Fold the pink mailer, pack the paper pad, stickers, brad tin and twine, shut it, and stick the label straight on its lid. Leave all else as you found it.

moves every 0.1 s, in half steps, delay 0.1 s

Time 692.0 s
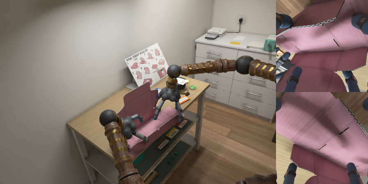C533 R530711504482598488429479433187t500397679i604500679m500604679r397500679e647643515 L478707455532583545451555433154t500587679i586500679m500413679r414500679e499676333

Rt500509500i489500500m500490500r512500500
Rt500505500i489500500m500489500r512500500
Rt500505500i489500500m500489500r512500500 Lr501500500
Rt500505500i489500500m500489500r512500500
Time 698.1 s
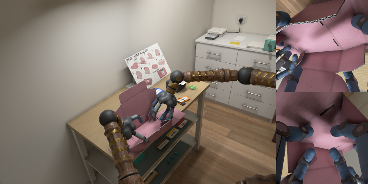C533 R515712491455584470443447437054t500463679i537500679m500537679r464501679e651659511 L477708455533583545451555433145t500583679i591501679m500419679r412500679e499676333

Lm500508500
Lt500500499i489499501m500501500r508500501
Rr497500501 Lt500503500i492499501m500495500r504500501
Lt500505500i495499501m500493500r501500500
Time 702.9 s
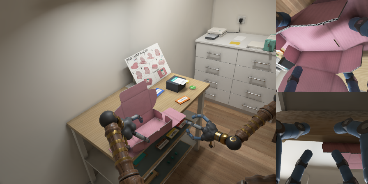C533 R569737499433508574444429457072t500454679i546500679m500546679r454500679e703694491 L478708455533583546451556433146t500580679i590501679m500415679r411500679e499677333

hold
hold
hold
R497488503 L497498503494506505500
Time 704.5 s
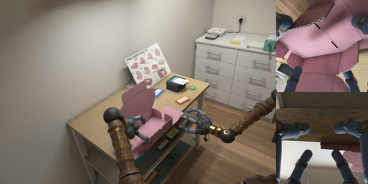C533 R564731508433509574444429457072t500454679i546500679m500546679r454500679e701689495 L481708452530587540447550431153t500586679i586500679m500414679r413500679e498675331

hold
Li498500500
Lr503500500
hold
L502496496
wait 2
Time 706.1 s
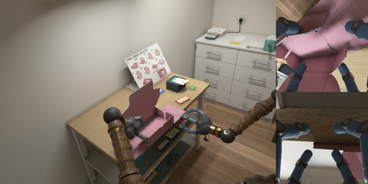C533 R564731508433509574443429457072t500454679i546500679m500546679r454500679e701689495 L481707452530587539447549431137t500580679i578500679m500423680r422500679e498675331

Li511500499
Lr497500499
Li499500500
Li496500500r502500500
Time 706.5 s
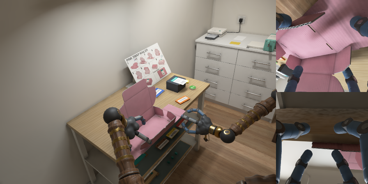C533 R564731508433509574443429457072t500454679i546500679m500546679r454500679e701689495 L481708452530587539447549431147t500583679i588500678m500417679r413500678e498675331

hold
Li495500501r503500501
hold
Li496500501r504500500
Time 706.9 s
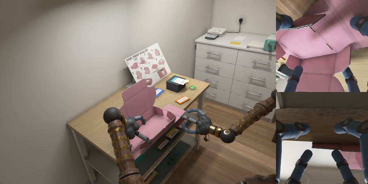C533 R564731508433509574443429457072t500454679i546500679m500546679r454500679e701689495 L481708452530587539447549431147t500583679i585500679m500417679r414500679e498675331

Li496500500
hold
Lr503500500
hold
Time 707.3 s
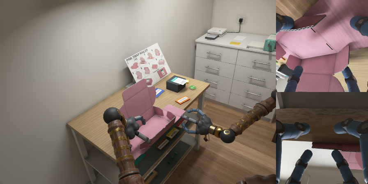C533 R564731508433509574443429457072t500454679i546500679m500546679r454500679e701689495 L481708452530587539447549431147t500583679i583500679m500417679r416500679e498675331

hold
hold
Li499500500
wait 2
R503484495489494491500
R506470492480488481500
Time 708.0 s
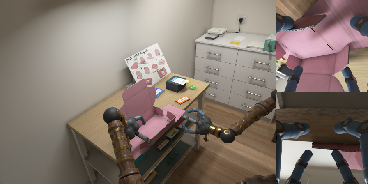C533 R564731508433510573443430458072t500454679i546500679m500546679r454500679e702687497 L481708452530587539447549431147t500584679i583500679m500417679r417500679e498675331

R505466493477488478500
R496470498476490476500
R475476514477494475500e468428548 Li500499500r501500501
R456486529477496475500e442428549
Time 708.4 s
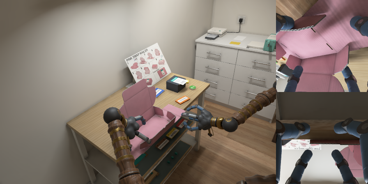C533 R563725508431534564434433465072t500454679i546500679m500546679r454500679e702672506 L481707452530587539447549431147t500584679i583500679m500417679r417500679e498675331

R450496534479498476500e435438542
R457502530481500479500e442452531
R476514516489500488500e462476515
R494522505 Lr501500500
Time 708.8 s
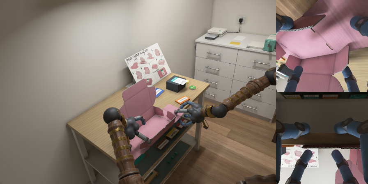C533 R553726514438553557424440473072t500454679i546500679m500546679r454500679e691662512 L481708452530587539447549431147t500584679i583499679m500417679r417500679e498675331

R503518500
Rm502499500 Li499501501
Rr502497500
Rm504497499r503496500
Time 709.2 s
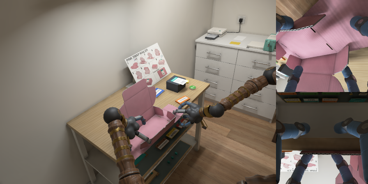C533 R553728514437553557424440473075t500454679i546500679m497548679r452503679e691664512 L481707452530587539447549431147t500584679i583500679m500417679r417500679e498675331

Rm505496499 Li499500500r501500499
Rr504495500 Lt500503500i502500500m500496500r498499499
Rm506495499 Li504500500r496499500
Rr504494500 Lt500503500r496499500
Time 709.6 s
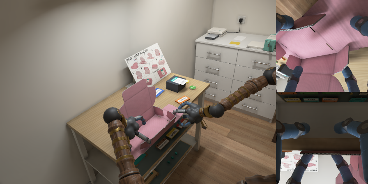C533 R553728514438553557425440473074t500454679i546500679m498548679r452503679e691664512 L481708452530587539447549431152t500586679i585500679m500415679r415500679e498675331

R501508499496500498500m506495499r504494499 Lr497500500
Rm507494499r504493499
Rr505493499 Lr499500500
Rm507494499
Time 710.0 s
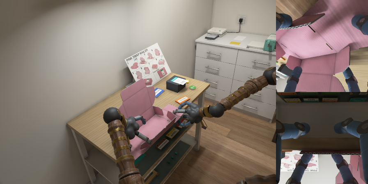C533 R553728514437553557425440473073t500454679i546500679m498547679r452502679e691664512 L481707452530587539447549431154t500587679i587500679m500414679r412500679e498675331

R503510500r505492499
Rm508494499r506492499
L501500501r501499500
Rr506492499 L508500512
Rm508494498r506492499 L513502521497500500500
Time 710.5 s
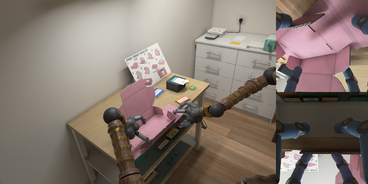C533 R553728514437553557425440473073t500454679i546500679m499547679r453501679e691664512 L481708452530587539447550431154t500587679i588501679m500414679r412500679e498675332

Rm509494498r506491499 L514500525i499499499
L514500522500500497500i498498499r502499500
Rr506491499 L515498519503500497500
L515498516506500497500i497497500r503499500
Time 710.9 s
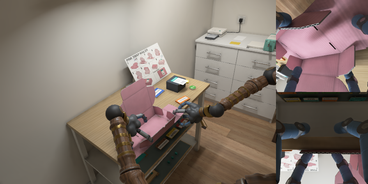C533 R553727514437553557425440473073t500454679i546500679m499547679r454501679e691664512 L484708457531587539448550431154t500587679i589502678m500414679r411500679e498674336

Rm509493498 L511500512513502491500
Rr506491498 L508502506519502485500i496497501r504498501
L505502503515502489500r504497501
Rr506491498 Lr504497501
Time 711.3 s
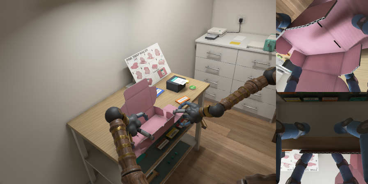C533 R553727514437553557425440473072t500454679i546500679m499546679r454500679e691664512 L485707459536581545450558435154t500587679i588499678m500414679r412501679e500678335

Rm509494498 L505506506506500495500r504498500
Li496500500
Lr504498500
Rr507491498 L507508505
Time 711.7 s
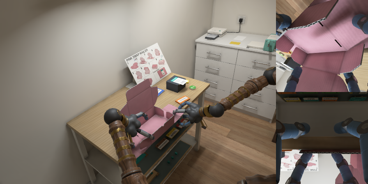C533 R553727514437553557425440473072t500454679i546500679m499546679r453500679e691664512 L485707459536581545451558435155t500588678i587499679m500414679r413501679e500678335

hold
Rm510494498 Li497500501r502497501
L508508503504504496500
L510510505503506497500t500499501
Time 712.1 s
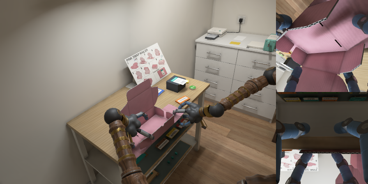C533 R553727514437553557425440473072t500454679i546500679m500546679r454500679e691664512 L485707459536582545450558435155t500588679i586500679m500414679r413500679e500678336

L510510505501504499500i498500500
L511510506503504500500t500499501r503498500
hold
R506508497r507491498 L510510505i499500500r504498500
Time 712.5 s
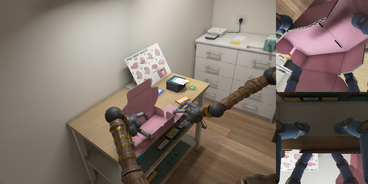C533 R553727514437553557425440473072t500454679i546500679m500546679r454500679e691664512 L485707459535583543448556435154t500587679i586499679m500414679r412500679e500677336

R510492493497500497500
R521480487500500500500m509495498 L508508503503504497500i500501500
R544486477508502509500e539518487 L508508503t500501500
R562498471519504518500m496502501r499503501e561546469 Lt500502500
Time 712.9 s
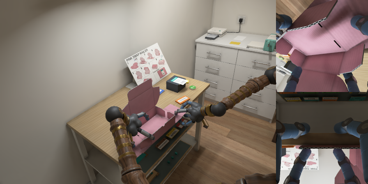C533 R558725512437550559426439473067t500454679i546500679m509541677r460491677e696664511 L486708460536583542447555435152t500585679i587499679m500414679r413499679e500677337

R565508468523504522500m492505502r495507502e569562457 Lt500503500r503500501
R558518475523504525500m492505502r494508502e562564452
R540532491523502525500e548562452
R524546506523500525500r498502500e532560452 Lt500504500r503501500
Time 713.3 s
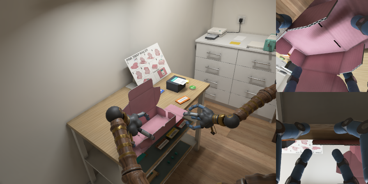C533 R569728508431528567437432463071t500454679i546500679m501545679r455499679e709677501 L486708460536583542447556436152t500585679i587500679m500414679r413499679e500677337

R519552512523500522500
R516548509520500520500 Lt500505500
R510528505512500513500
hold
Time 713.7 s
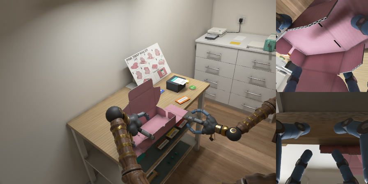C533 R572736510428509569447429454072t500454679i546500679m500546679r454500679e712687493 L486708460536583542447556436152t500585679i587500679m500414679r414500679e500677337

R501500499 Lt500506500
Lr502500500
Li499501501
hold
R495498507 Lt500507500
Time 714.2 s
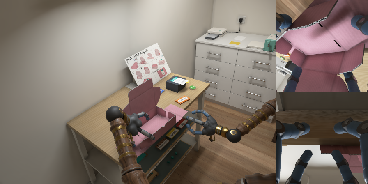C533 R572737510428509569447429454072t500454679i546500679m500546679r454500679e712687493 L486708460536583542447556436152t500585679i588500679m500414679r414500679e500677337

R486498520 Lt500507499i498500500
R480498529 Lr501499500
R479496527 Lt500508499
R483472518497500503500
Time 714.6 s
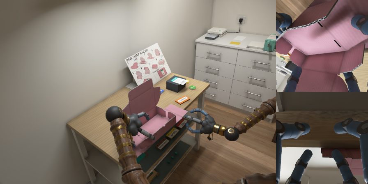C533 R569736515428509569447429454072t500454679i546500679m500546679r454500679e709686495 L486708460536583542447556436153t500586679i588501679m500414679r413500679e500677337

R491434502493502507500
R492416488482504510500e508482512 Li498500500
R487424479472500511500 Lt500509500
R481440476467496508500m498502500 Li497500500r502498500
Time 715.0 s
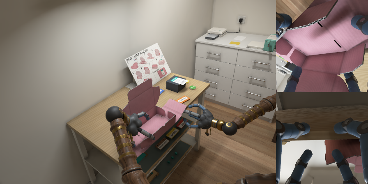C533 R567723515429511569450422462070t500454679i546500679m501544679r454500679e711683497 L486708460536583543448556436152t500585679i588500679m500414679r413501679e500677337

R480452475466494504500 Lt500510499
R482458474465494500500m498503500
R482460474465492497500m499504501 Lt500511499
R482464474466490495500m499505501e487442536 Lt500511499
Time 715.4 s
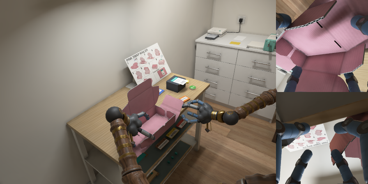C533 R563714510426528561453414482070t500454679i546500679m500543678r454500679e712675501 L486707460536583543448556436152t500585679i588500679m500414679r412501679e500677337

R482470474468488491500 Lt500512499i496501500r503497500
R481472476468486488500m500506501
R481472476468484488500 Lr504497501
R481472476468484488500m500505502 Lt500512498
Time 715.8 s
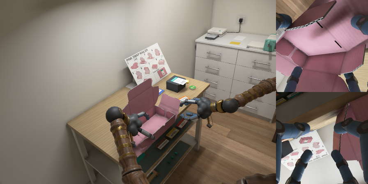C533 R559708504423546545448414499071t500454679i546500679m499545678r454500679e709659510 L487707460536583543448556436152t500585679i587500679m500414679r412501678e500677337

R480472475470484487500e472388541 Lt500513498
R477474475470482484500e461378538 L502508496r505497500
R474478475471480483500e453374531 Li497500500r505496500
R474482475473480482500m501502500e442368525 Lt500513498
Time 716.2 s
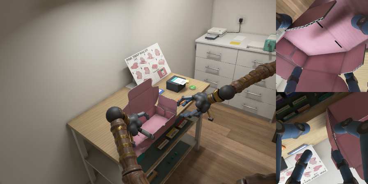C533 R554703497425561523439421511074t500454679i546500679m499548680r454500679e702636517 L487707460536582544448557436153t500586679i587500679m500414679r412501679e500677336

R474482475474480480500e434362519 Le499498501
R478484482481486488500e446392508 Lt500514499r505496501
R489490494492494494500m502500500e470446503 Lt500514499i497500501
R499498499e484484501
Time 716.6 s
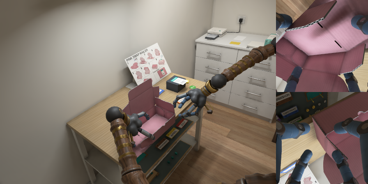C533 R550700492430571504430430516074t500454679i546500679m499548679r454500679e693615519 L486708460536583543448556436152t500585679i587500678m500414679r413500679e499677336

R500500500500498500500 Lt500515498
Rm502500500 Lt500515498i497499501
hold
R495502497496496496500m502499500 Lt500516498
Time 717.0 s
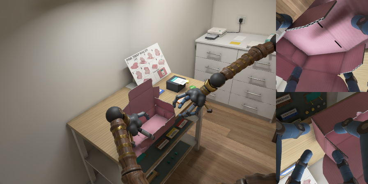C533 R550700492430572503430431515073t500454679i546500679m500547679r454500679e693615519 L487707460536583543447556436153t500586679i587500679m500414679r413500679e499677336

R485508495489488488500 Li498499500
R476508494485484484500
R472506493487484485500e417414488
R474506491488486487500e435464494 Lt500516498
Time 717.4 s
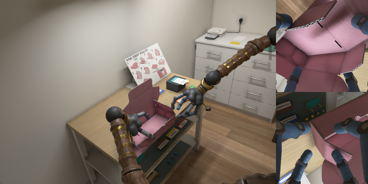C533 R547702491436577492423438514070t500454679i546500679m500544678r454500679e680598518 L487707460536583543448556436153t500586679i587500679m500414679r413500679e499677336

R472514490489486485500 Lt500517498
R468524486490486480500m501504502
R475524482493488480500m501505502 Lt500517497
R488512487
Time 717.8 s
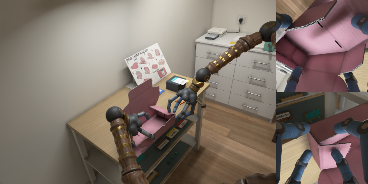C533 R541706489447582479415448511071t500454679i546500679m501545678r454500679e669601518 L487707460536583543447556436153t500586679i587500679m500414679r413500679e499676336

R497504494500498497500
Rm500502501 Lt500518497r505497500
Li498498500
R499502496505500493500m499500500
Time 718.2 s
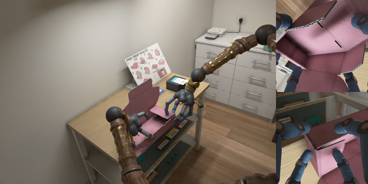C533 R540706488449583478414450510074t500454679i546500679m501548680r454500679e669602518 L487707460536583544448557436153t500586679i587500679m500414679r413500679e499677336

R496506496512498484500e440458484
R493506495520498477500m499499500
R492504494523500474500m499499500e418456474 Li498499500
R492504494523500474500m499499500e425484479
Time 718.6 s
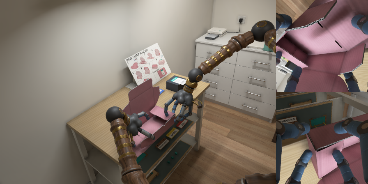C533 R540708488460591487408460505074t500454679i546500679m500548679r454500679e655591514 L487707460536582544448557436153t500586679i587500679m500414679r413500679e499677336

R495508497521500473500m499499500e429504483
R493508498521500473500e430516485 Lr505496501
R493506498521498473500m500499500e426514480
R493510498521500473500
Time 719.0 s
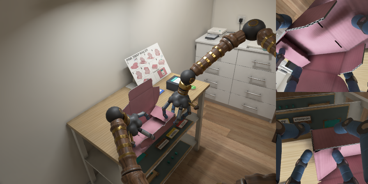C533 R539709488478598501402478499073t500454679i546500679m500547679r454500679e642592510 L487707460536583544447556436153t500586679i587500679m500414679r413500679e499677336

R494516500520500471500
R498526507514500474500m499499500
R505538517505502482500
R514536525499502490500e484530501
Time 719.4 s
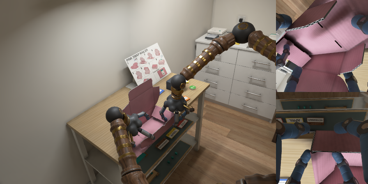C533 R538714489496599513400497497072t500454679i546500679m501546679r454500679e629594506 L487707460536582544448557436153t500586679i587499679m500414679r413500679e499677336

R523520528497500497500e511514509 Li498500500
R524502524499500501500
R524494521499502501500
R522492521499502501500m494494499
